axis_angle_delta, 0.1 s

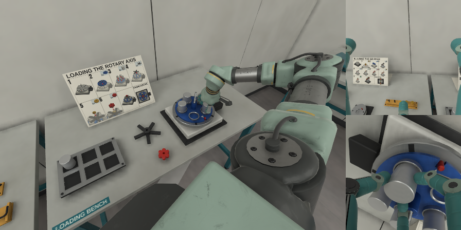R 364 -609 130, 20 -27 -94, 38 91 -18, 41, tips 0 -30 146, 23 13 146, -26 14 146. L 440 368 635, 99 -10 -7, -6 -90 42, 142, tips 0 82 147, 71 -41 147, -71 -41 147. Base. Head -46 46. Camera 79 -59 672, 48 -50 -72, -72 -70 0

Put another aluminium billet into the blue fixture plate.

right position: 0.0 0.0 -0.7; rotation: -0.44 -0.88 0.16 0.1; gripper: 2.6; thumb: -0.1 1.7 -0.7; index: -0.9 -0.6 -0.3; middle: 1.8 -1.7 -1.0
left position: 0.0 0.0 0.0; rotation: -0.65 -0.76 -0.06 0.1
base: 0.0 0.0 0.0
head: 0.1 0.0
